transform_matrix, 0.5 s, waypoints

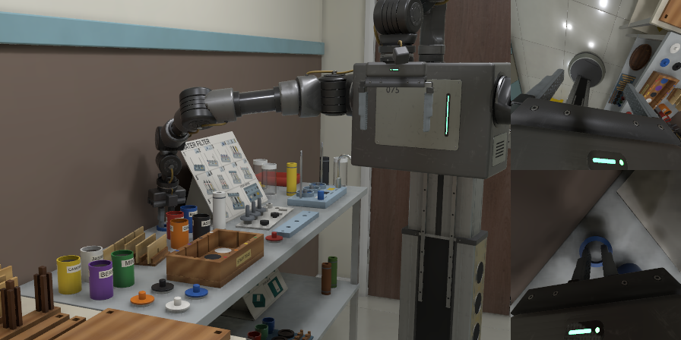R 196 -797 16, -6 -15 -99, -94 35 0, 20. L 452 81 407, 0 0 -100, 26 -97 0, 110. Base. Camera 1597 574 528, -80 -58 -17, -59 81 0
right matrix: -0.343 -0.938 -0.056 0.196 -0.926 0.347 -0.148 -0.797 0.158 0.001 -0.987 0.016; gripper: 0.020
left matrix: 0.966 0.259 0.000 0.452 0.259 -0.966 0.004 0.081 0.001 -0.003 -1.000 0.407; gripper: 0.110
base: 0.000 0.000 0.000

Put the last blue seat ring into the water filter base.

right matrix: -0.343 -0.938 -0.054 0.196 -0.926 0.347 -0.149 -0.796 0.159 -0.001 -0.987 0.045; gripper: 0.023
left matrix: 0.966 0.259 0.000 0.452 0.259 -0.966 0.004 0.081 0.001 -0.003 -1.000 0.408
